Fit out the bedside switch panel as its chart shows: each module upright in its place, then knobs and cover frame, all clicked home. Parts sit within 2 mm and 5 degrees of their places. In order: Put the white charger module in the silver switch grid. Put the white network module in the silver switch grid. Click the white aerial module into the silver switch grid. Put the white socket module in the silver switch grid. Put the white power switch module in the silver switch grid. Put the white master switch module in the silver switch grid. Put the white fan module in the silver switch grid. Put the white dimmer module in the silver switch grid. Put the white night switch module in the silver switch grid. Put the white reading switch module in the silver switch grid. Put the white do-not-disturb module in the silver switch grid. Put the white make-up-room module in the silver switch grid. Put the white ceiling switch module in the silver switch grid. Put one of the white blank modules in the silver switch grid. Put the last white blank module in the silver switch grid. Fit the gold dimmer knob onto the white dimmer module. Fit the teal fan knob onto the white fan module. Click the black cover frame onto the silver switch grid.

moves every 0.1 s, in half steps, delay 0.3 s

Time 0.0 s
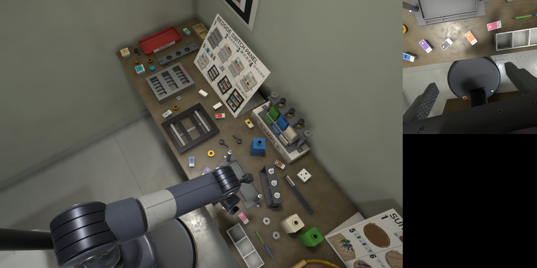C566 R512718289500600500564500423110e445619256

hold
R496512505500502500500
R490534513500506500500
R482554531500514500500
R470564550500522500460
R459568572500528500460
R449568587500534500460
R445568594503538500461
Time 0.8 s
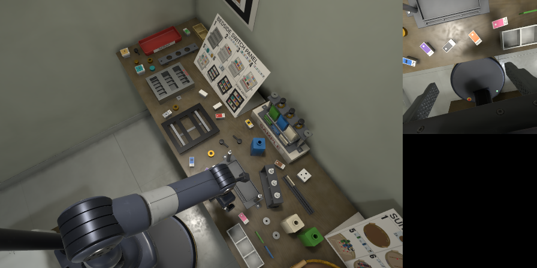C566 R509729296500600499556499417105e449621261

R445566594503538500500
R445566594502538501500
R445566594502538501500
R451566586503536500500
R456566575501532498500
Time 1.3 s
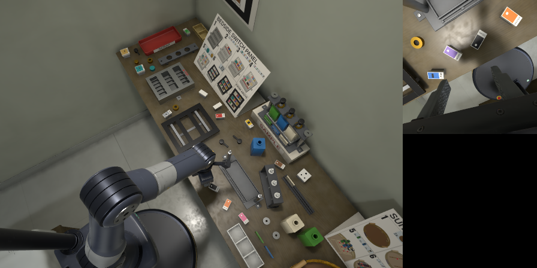C566 R496746319500600499528499404064e453627274

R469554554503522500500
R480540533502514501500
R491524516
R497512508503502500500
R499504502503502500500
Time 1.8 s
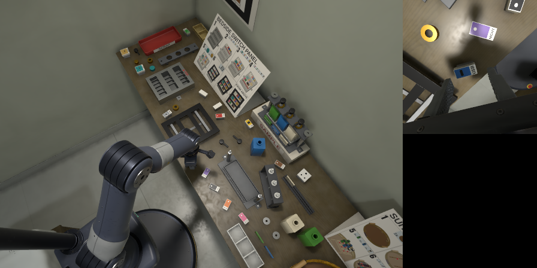C566 R485763338500600500500500400057e454637293

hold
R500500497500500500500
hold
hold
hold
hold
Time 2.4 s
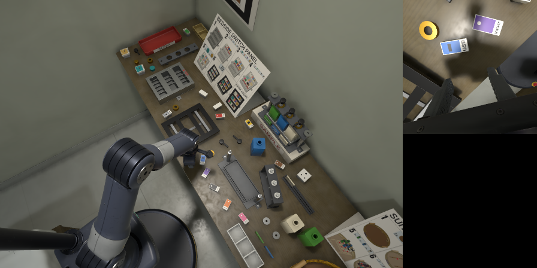C566 R484766340500600500498500400057e455640296

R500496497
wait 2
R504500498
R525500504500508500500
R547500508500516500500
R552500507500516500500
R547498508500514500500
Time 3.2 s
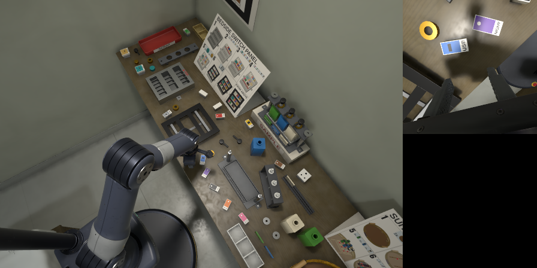C566 R485766340500600500497500400057e456641297

R531498506500510500500
R518498503500506500500
hold
hold
hold
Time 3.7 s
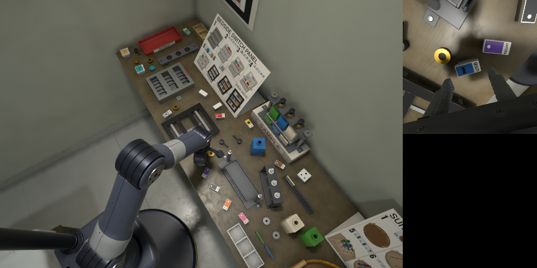C566 R496766342500600500485500401057e461644297

R500512497
R500526497
R500536497
R500534497
R501526498
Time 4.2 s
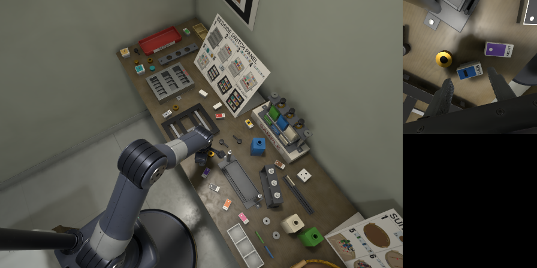C566 R496768342500600500484500401057e462645298

R500514497500500500460
R498504499501500498460
R498502499501500498460
R500500497500500500460
R500500497500500500490
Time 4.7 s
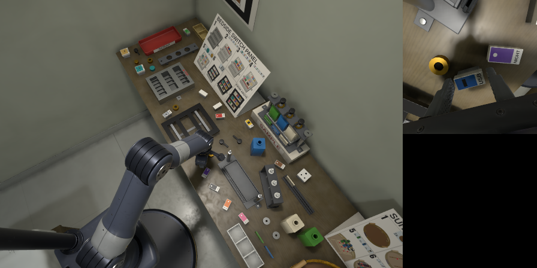C566 R497775342500600500484500401050e464649301

R500500497500500500490
R500500497500500500490
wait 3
R500476497
R498450499
R491416506500502500500
R478398513500506500500
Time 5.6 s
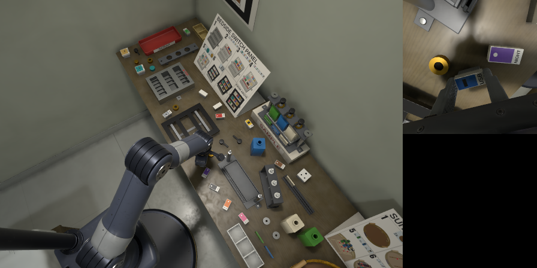C566 R496775342500600500484500401044e464649301

R457404528500510500500
R434430541500514500500
R416454555500520500500
R405472563502524501500
R399486567500524503500
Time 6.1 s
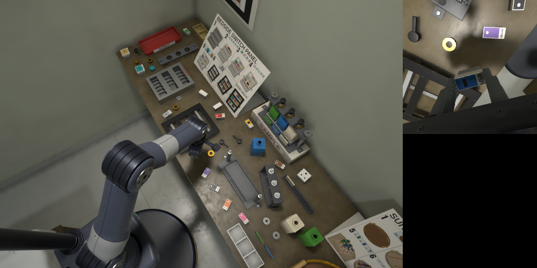C566 R490752347501600500479500402044e455638294

R399496567499524502500
R398506569500524500500
R397512567503524500500
R398516566502524501500
R398518569502526501500
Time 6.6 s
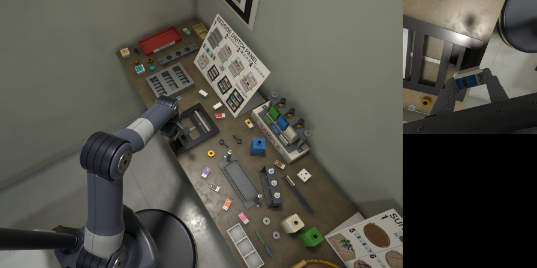C566 R463747365501600499458499409044e442638300

R398522569502526501500
R402522564502524501500
R414520558502520501500
R430520547502516501500
R450518533502512501500
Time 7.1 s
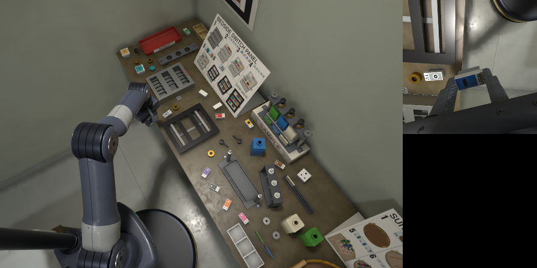C566 R436753384500600499438500422044e429646312

R470512517500508500500
R488506506
R496500502
R501498498502500501500
hold
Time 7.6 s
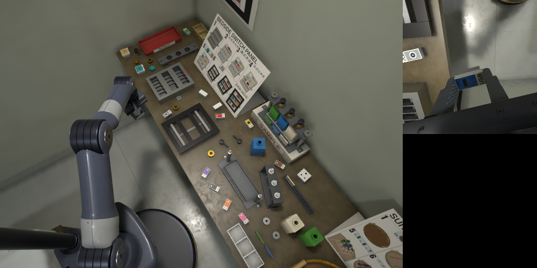C566 R421758395500600499429500430044e420657321

hold
hold
B505504498
B514510495
B525517491
B534523487
